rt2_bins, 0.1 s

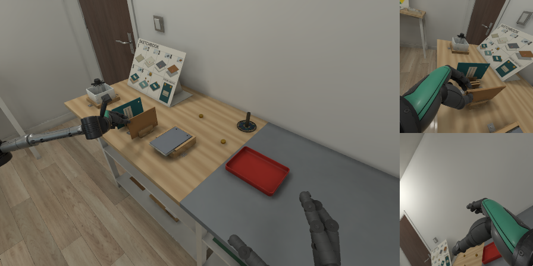R 401 -453 349, 62 78 11, 68 -60 42, 96, tips 15 -12 123, 21 106 124, 4 106 125, -13 107 122, -28 104 102. L 707 186 118, 77 -19 -61, -23 -97 0, 13, tips 15 -33 124, 23 -60 126, 6 -61 125, -10 -40 66, -21 -39 59. Base. Camera 219 -438 638, 68 37 -63, 48 -88 -1

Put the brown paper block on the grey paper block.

0 128 128 128 128 128 128 0 128 128 128 128 128 128 128 128 128 128 128 128 128 128 128 131 127 127 128 128 128 221 128 128 128 128 128 128 128 128 128 128 128 128 128 128 128 128 128 128
